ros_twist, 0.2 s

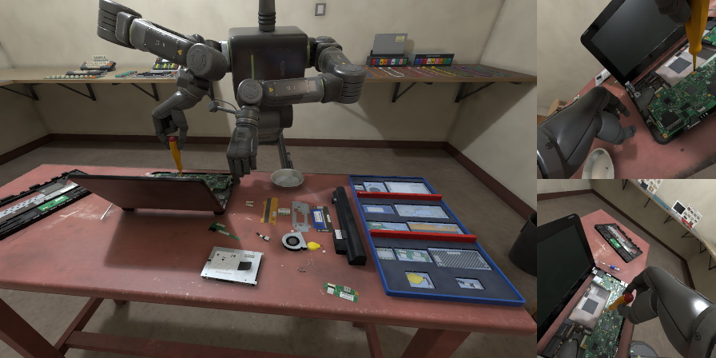R 487 -324 142, 9 -6 -99, -26 -96 4, 7, tips 15 31 124, 15 61 126, 7 45 63, -10 43 56, -22 41 51. L 521 -161 44, 0 0 -100, -94 34 0, 9, tips 15 -30 125, 15 -64 126, 6 -43 75, -10 -40 66, -21 -39 60. Base. Camera 1098 -164 399, -83 12 -54, 16 99 -2

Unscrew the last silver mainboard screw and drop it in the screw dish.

right_twist: {linear: {x: 0.000, y: 0.000, z: 0.000}, angular: {x: 0.00, y: 0.00, z: 0.00}}
right_gripper: {position: 0.000}
right_thumb: {thumb_x: 0.005, thumb_y: -0.003, thumb_z: -0.005}
right_index: {index_x: 0.000, index_y: 0.000, index_z: 0.000}
right_middle: {middle_x: 0.000, middle_y: 0.000, middle_z: 0.000}
right_ring: {ring_x: 0.000, ring_y: 0.000, ring_z: 0.000}
right_little: {little_x: 0.000, little_y: 0.000, little_z: 0.000}
left_twist: {linear: {x: 0.000, y: 0.000, z: 0.000}, angular: {x: 0.00, y: 0.00, z: 0.00}}
left_gripper: {position: 0.009}
left_thumb: {thumb_x: 0.000, thumb_y: 0.000, thumb_z: 0.000}
left_index: {index_x: 0.000, index_y: 0.000, index_z: 0.000}
left_middle: {middle_x: 0.000, middle_y: 0.000, middle_z: 0.000}
left_ring: {ring_x: 0.000, ring_y: 0.000, ring_z: 0.000}
left_little: {little_x: 0.000, little_y: 0.000, little_z: 0.000}
cmd_vel: {linear: {x: 0.000, y: 0.000}, angular: {z: 0.00}}
